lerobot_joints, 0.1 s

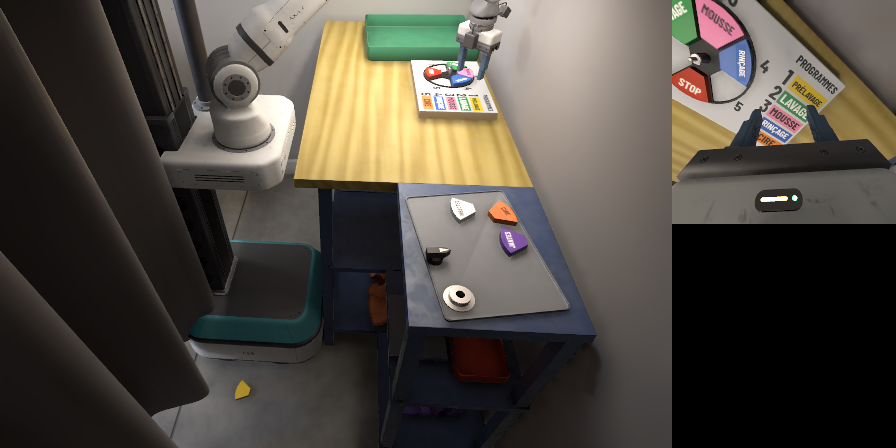R joints -22 46 68 0 65 -21, 677 254 975, 1 1 -100, 69 -72 0, 60. Torso joints 493. Base. Camera 365 -912 1517, -5 70 -72, 100 6 0
{"j1.pos": -22.3, "j2.pos": 45.7, "j3.pos": 68.4, "j4.pos": 0.3, "j5.pos": 65.5, "j6.pos": -21.4, "grip.pos": 55, "t1.pos": 492.6, "forward.pos": 0.0, "left.pos": 0.0, "turn_left.pos": 0.0}

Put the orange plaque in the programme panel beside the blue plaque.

{"j1.pos": -17.8, "j2.pos": 43.2, "j3.pos": 73.1, "j4.pos": -0.2, "j5.pos": 63.4, "j6.pos": -33.3, "grip.pos": 55, "t1.pos": 492.6, "forward.pos": 0.0, "left.pos": 0.0, "turn_left.pos": 0.0}
